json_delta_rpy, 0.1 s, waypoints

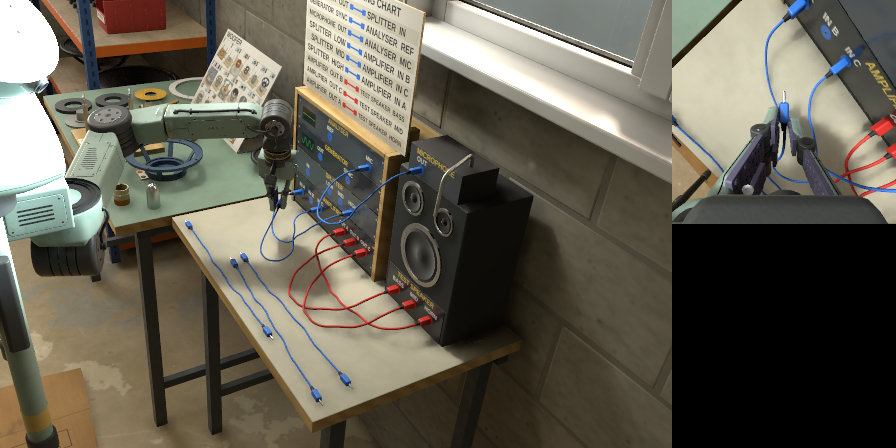R 749 183 110, 14 17 -98, 76 -65 -1, 11. Base. Camera 69 -1115 954, 47 71 -52, 86 -51 7

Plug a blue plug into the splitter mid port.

{"arm": {"position": {"x": 6.1, "y": -9.9, "z": 4.1}, "rotation": {"roll": 0.1, "pitch": -0.1, "yaw": -5.6}, "grip": 0.00}, "base": {"forward": 0.0, "left": -0.2, "turn_left": 0.0}}
